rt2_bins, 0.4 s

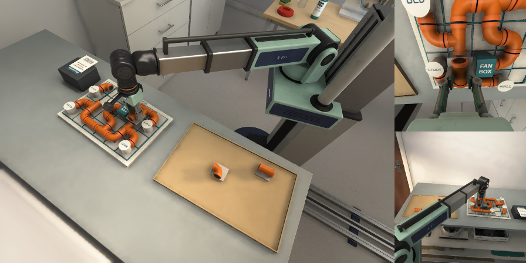R 662 405 76, 0 0 -100, 94 -33 0, 26. Base. Camera 361 837 711, 6 -56 -83, -96 -25 10

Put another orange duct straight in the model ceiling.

0 128 128 108 128 128 128 207 128 128 128
